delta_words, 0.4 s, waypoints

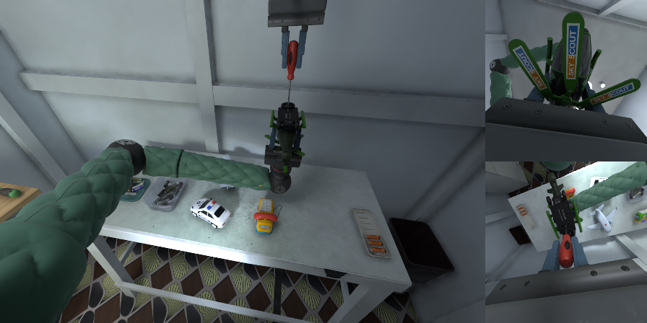R 117 115 509, 6 100 -2, -97 6 25, 22. L 124 286 488, -1 -100 0, -99 1 15, 57. Base. Head 9 39. Camera 684, 0 64 77, 100 0 0

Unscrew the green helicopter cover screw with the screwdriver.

R left 2 up 1 away 1 tipaway 3 cw 50 tipright 1 close 21 L left 1 up 1 close 10 B500500500
